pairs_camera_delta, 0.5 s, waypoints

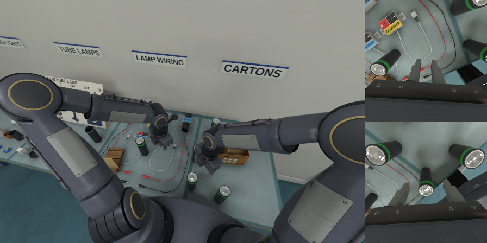R 87 201 628, -9 69 72, 54 64 -54, 74. L -93 119 693, 0 64 77, 66 57 -48, 22. Base. Camera 799, 0 -64 -76

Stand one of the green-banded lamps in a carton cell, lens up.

R: position x=-44 y=+33 z=+1 rotation rx=+3.9 ry=-0.2 rz=-8.2 | L: position x=-123 y=+11 z=-9 rotation rx=-0.1 ry=+10.4 rz=+12.2 | base forward=+0 left=+0 turn_left=+0.0
